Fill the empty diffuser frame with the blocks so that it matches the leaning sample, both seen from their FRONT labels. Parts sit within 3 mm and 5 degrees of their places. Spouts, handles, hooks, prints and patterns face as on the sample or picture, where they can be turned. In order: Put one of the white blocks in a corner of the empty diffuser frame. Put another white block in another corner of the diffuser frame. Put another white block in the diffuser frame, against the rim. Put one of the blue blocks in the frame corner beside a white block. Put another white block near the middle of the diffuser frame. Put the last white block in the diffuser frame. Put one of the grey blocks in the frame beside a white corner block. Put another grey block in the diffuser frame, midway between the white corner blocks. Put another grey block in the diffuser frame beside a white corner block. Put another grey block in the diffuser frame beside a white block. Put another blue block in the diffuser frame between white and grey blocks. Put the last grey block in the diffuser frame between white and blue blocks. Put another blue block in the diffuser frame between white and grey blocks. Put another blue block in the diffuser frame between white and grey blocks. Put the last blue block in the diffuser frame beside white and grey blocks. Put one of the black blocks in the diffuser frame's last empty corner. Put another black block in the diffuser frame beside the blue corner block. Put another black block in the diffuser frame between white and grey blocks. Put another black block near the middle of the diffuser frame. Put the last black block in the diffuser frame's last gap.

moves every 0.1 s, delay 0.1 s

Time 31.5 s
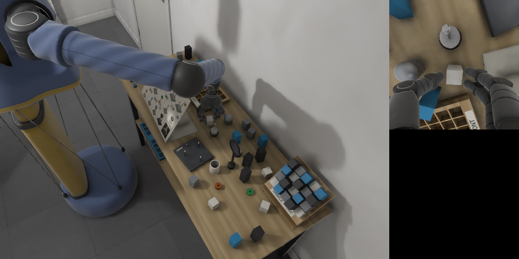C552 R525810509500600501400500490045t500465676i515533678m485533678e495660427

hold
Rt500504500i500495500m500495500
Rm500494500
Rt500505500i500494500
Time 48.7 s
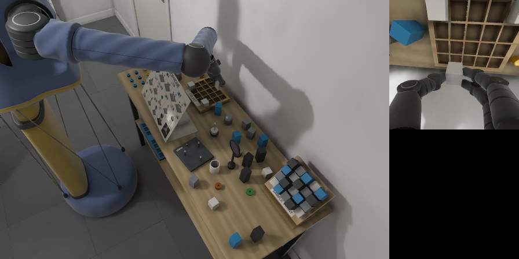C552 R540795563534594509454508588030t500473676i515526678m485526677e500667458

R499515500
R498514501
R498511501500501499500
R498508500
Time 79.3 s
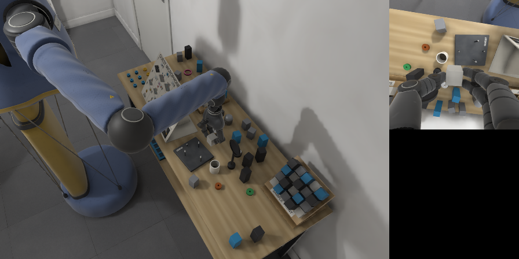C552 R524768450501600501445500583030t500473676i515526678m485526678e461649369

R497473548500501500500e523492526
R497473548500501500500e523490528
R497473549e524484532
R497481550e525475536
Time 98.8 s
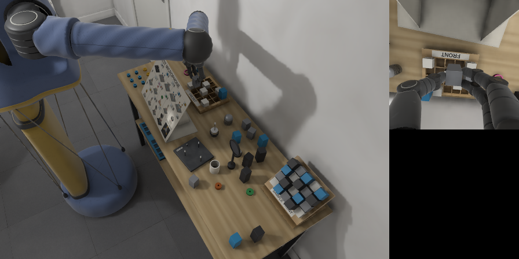C552 R507782559500600501449499586030t500472676i515525678m485525678e502654460

R501499498500501499500
hold
R498499501
hold
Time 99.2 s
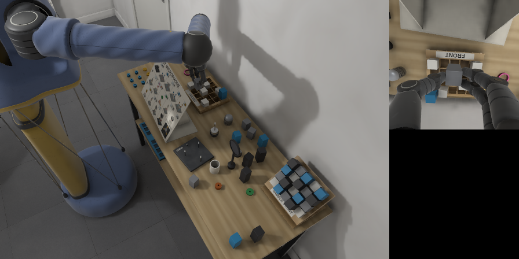C552 R509783556500600501451500587030t500472676i515525678m485525678e501654458

hold
R499504502
R498510503
R498517502
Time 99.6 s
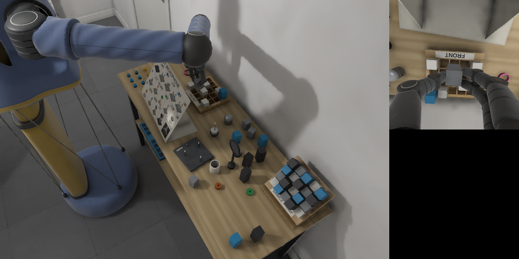C552 R509785557500600501451500587030t500472676i515525678m485525678e501655458

R498521501
R498522500
R499520500
R498516500
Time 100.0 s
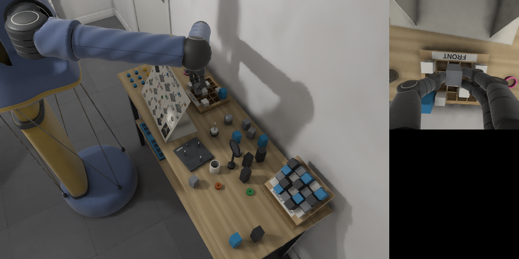C552 R509795557500600500451500587030t500472676i515525678m485525678e501661460

R498513501e499509502
R499510500e500505504
R499507500
R499506501
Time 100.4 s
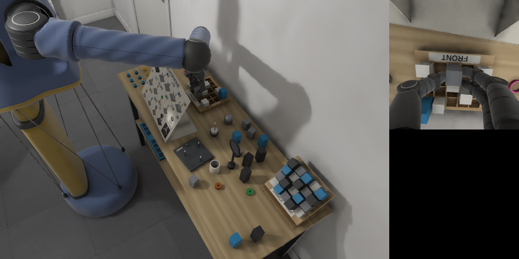C552 R509801557500600500451500587030t500472676i515525678m485525678e501664462

R499506501
R498506500
R498504500
R499502501
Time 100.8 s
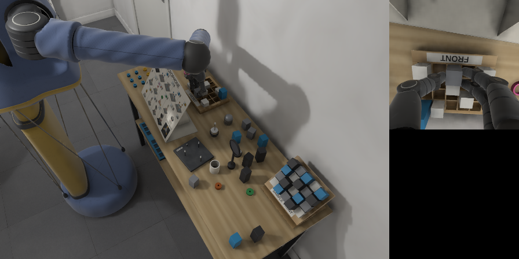C552 R509804557500600500451500587030t500472676i515525678m485525678e501666462

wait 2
Rt500518494i500487496m500486495
Rt500506498i500495499m500495499
Rt500499500i500501500m500501500
Rt500498500i500502500m500502500
Rt500497500i500503500m500503500
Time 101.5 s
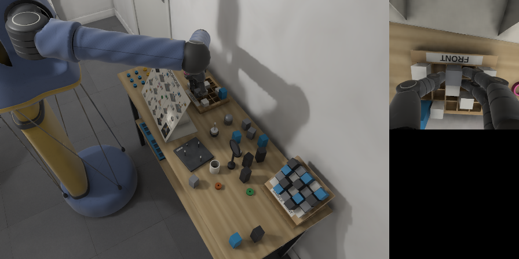C552 R509804557500600501451500587033t500471676i515526678m485526678e501667462

Rt500497500i500503500m500503500
hold
Rt500499500i500503500m500504500
R498497500t500497500i500505500m500506500
R498487500t500495500i500507500m500507500
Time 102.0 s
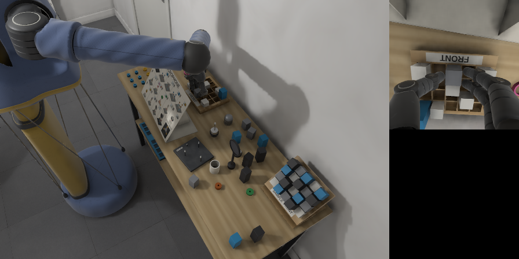C552 R509805557500600501451500587040t500467676i515529678m485529678e501667463

R501477498500501500500
R510472490500505500500
R520473480500510501500
R528478471500514501500e498489472
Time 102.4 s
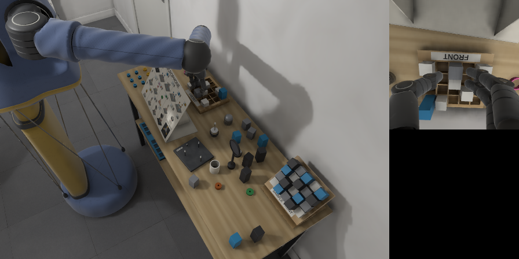C552 R511797555501600501454500589051t500463676i515536678m485536678e501663458

R533485466500516500500e497491471
R535490465500517500500e497496475
R535492465499517500500e496499476
R536494465499517500500e496500479
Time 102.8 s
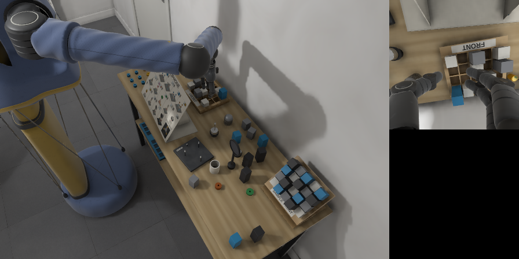C552 R525790541500600501476499597051t500463676i515536678m485536678e500658446

R536497464500517500500e496502480
R535499464500517499500e496504482
R535501464500518499500e496505484
R535502464500518500500
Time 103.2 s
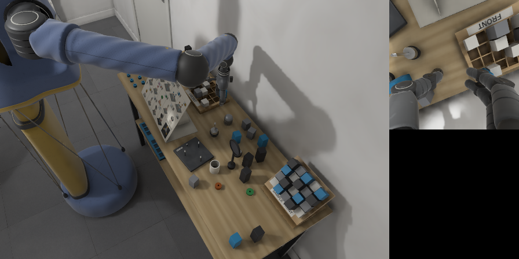C552 R542789525500600501503499600051t500463676i515536678m485536678e498658436

R535503464499517500500
R536502465499517499500
R536502465500517499500
R535503464500517499500e499507498
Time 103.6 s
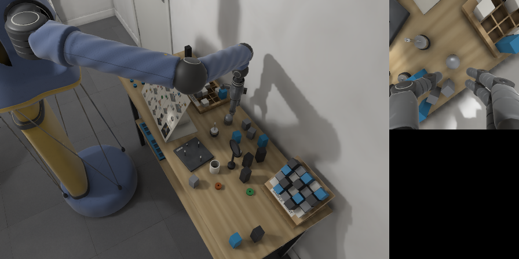C552 R558791508499600501530500596051t500463676i515536678m485536678e496661431

R534505465499517499500e500507504
R532508468499516499500e501510509
R528512472500514499500
R521514479500510499500
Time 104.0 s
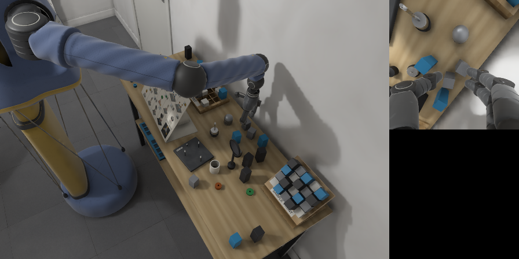C552 R574794493499600501553500585051t500463676i515536678m485536678e496663430

R513514486499506499500
R505507495499503499500
R500500500
hold
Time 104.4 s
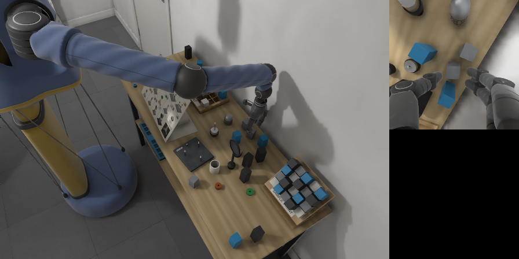C552 R581800486499600501562500578051t500463676i515536678m485536678e496668433

hold
hold
hold
R497506500
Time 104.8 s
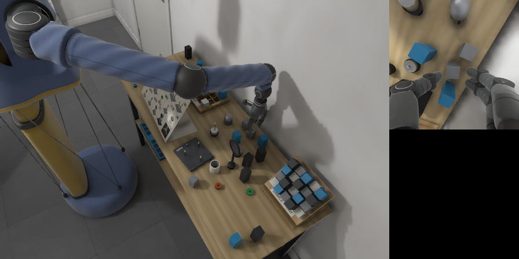C552 R581800486500600501562500578051t500463676i515536678m485536678e496668433

R495512499t500502500i500497500m500497500
R496514499t500505499i500496499m500495499
R498511500t500502500i500497500m500497500
R498507501t500506499i500495499m500495499
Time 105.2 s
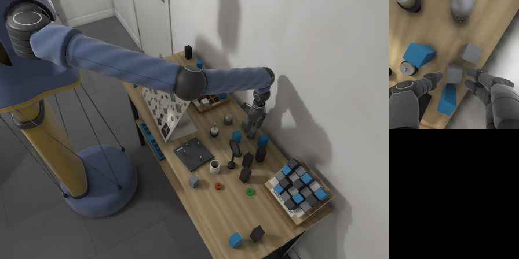C552 R580805485500600500562500578046t500465676i515534678m485533678e496671434

R499504500t500499501i500500501m500501500
Rm500501500
R498499500
Rt500504500i500496500m500496500
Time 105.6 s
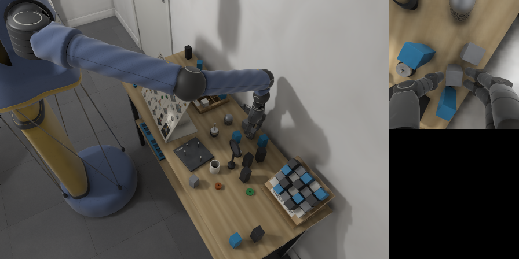C552 R580807485500600500562500578045t500466676i515533678m485533678e496673435

Ri500494500
Rt500505500
Rt500505500i500494500m500496500
Rt500505500i500494499m500496500
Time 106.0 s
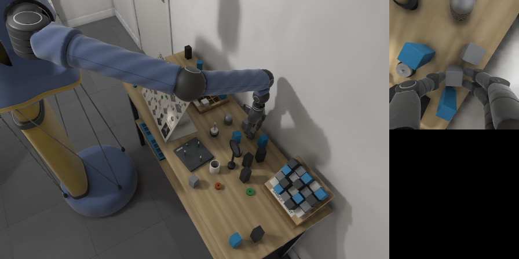C552 R580807485500600500562500578036t500470676i515528678m485529678e496673435

Rt500501500m500496500
Rt500504499m500498500
Rt500514496i500490497m500491498
Rt500523491i500484494m500485495
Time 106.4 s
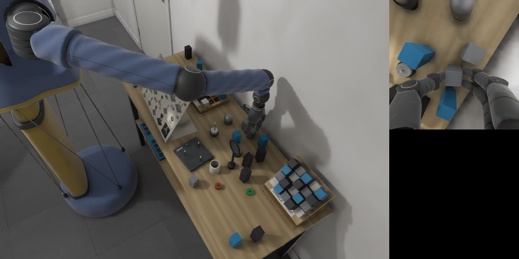C552 R580807485500600500562500578033t500471677i515526678m485527678e496673435

Rt500525490i500481493m500483494
R499497500i500479493m500481493
R498488500
R498477501m500481494
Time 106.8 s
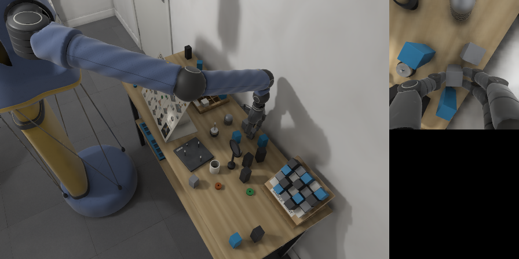C552 R580807485500600500562500578030t500474676i515526678m485526678e496673435

R496465503500499500500e502483497
R492457508500496500500e501476494
R485456516500491500500
R478462523500486501500
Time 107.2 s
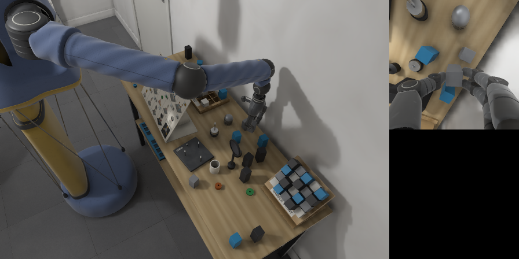C552 R578792487501600501559499581030t500474676i515525678m485526678e496664429

R473475529500483501500
R471487532500482500500
R470495532500482500500
R470497532500482501500e504497512
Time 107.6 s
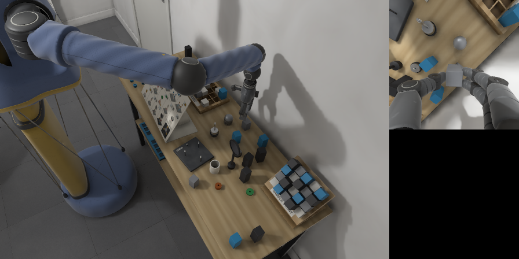C552 R567783500501600501536499593030t500474676i515525678m485526678e495657427

R471498532500482501500e504496514
R471498532500482500500e505498515
R470498532500482500500e505499516
R470498532500482501500
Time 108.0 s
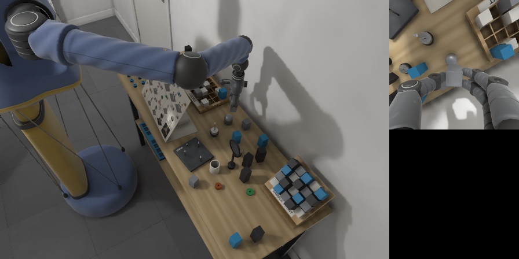C552 R554783514501600500509499600030t500474676i515525678m485526678e497655431

R470499532500482501500
R470499532500482500500
R471498531500482500500
R471498531500482500500e504497520
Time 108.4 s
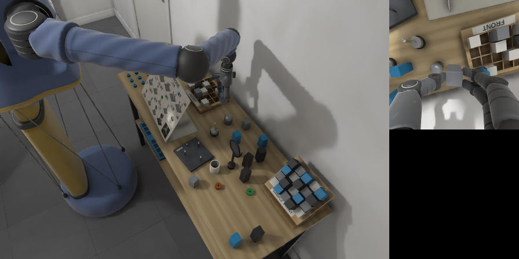C552 R542783528500600500481500598030t500474676i515525678m485526678e498654438

R472499530500483500500
R475499528501484500500
R480499521500487501500
R485499515500491501500
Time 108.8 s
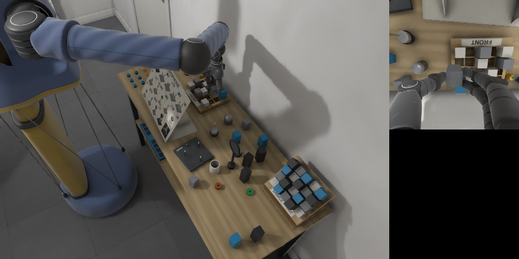C552 R530783541500600501456500590030t500474676i515525678m485526678e500653446

R492499508
hold
hold
R498504500500501500500
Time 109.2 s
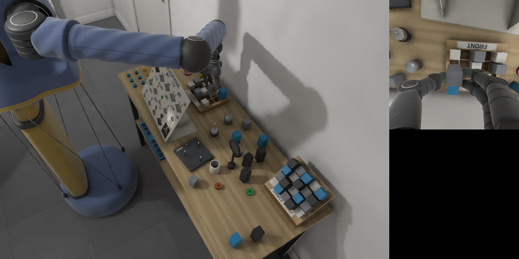C552 R528783544500600501451499587030t500474676i515525678m485526678e500653449

R497511501500502500500
R498517501e500510505
R499521501
R498522501
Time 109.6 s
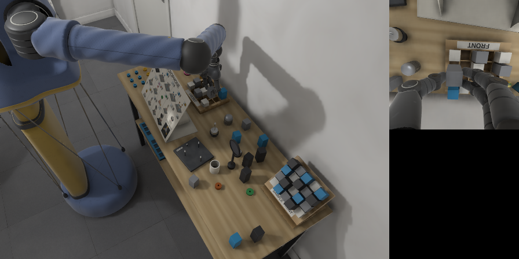C552 R528789544499600501453499588030t500474676i515525678m485526678e501656450

R498520501
R499516500
R498513500
R499509501
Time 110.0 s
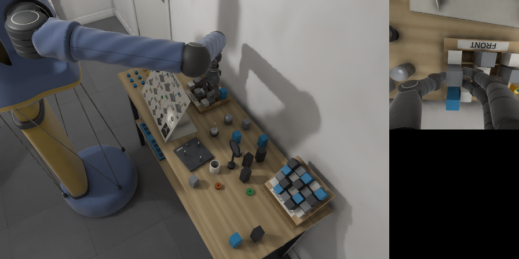C552 R528799544499600501453499588030t500474676i515525678m485526678e500661452

R499507501
R499507500
R498506500500500499500
R498505500
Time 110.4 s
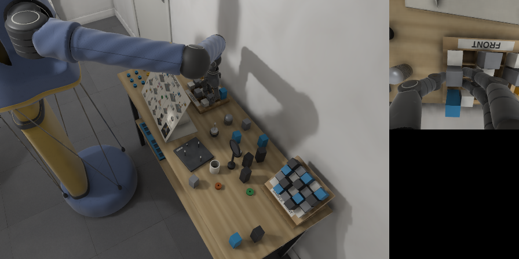C552 R528803544500600501453499588030t500474676i515525678m485526678e500664453

R499504501
R499502501
hold
hold
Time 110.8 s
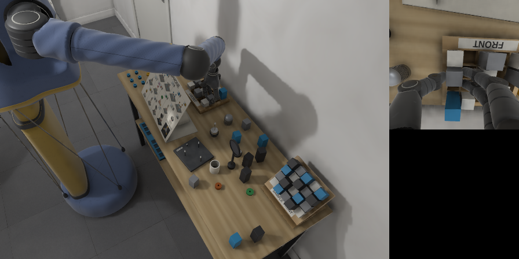C552 R528805544500600501453499588030t500474676i515525678m485526678e500666453

Rt500518494i500485495m500485495
Rt500506499i500495499m500495499
Rt500499500i500501500m500501500
Rt500498500i500502500m500502500
Rt500497499i500503500m500503500
Rt500497500i500504500m500504500
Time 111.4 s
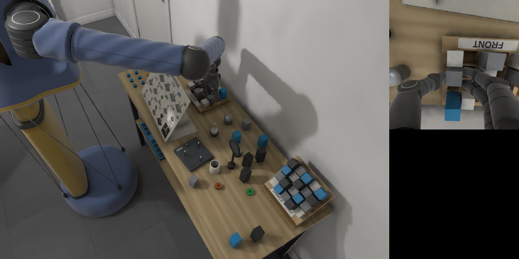C552 R528805544500600501453499588035t500471677i515527678m485528678e500666453

Rt500498500i500503500m500503500
Ri500503500
R499497500t500496500i500504500m500503500
R499488500t500494500i500506500m500505500e501493500
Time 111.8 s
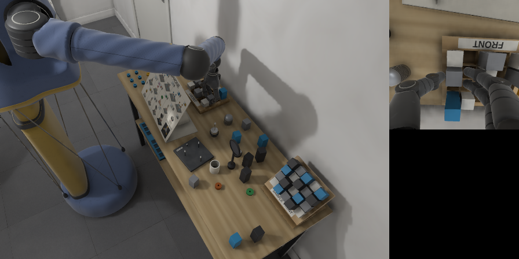C552 R528805544500600501453499588040t500469676i515531678m485531678e500666453

R500477499t500494500m500505500e501487496
R507469493e501483492
R515468485
R525473477500499500500
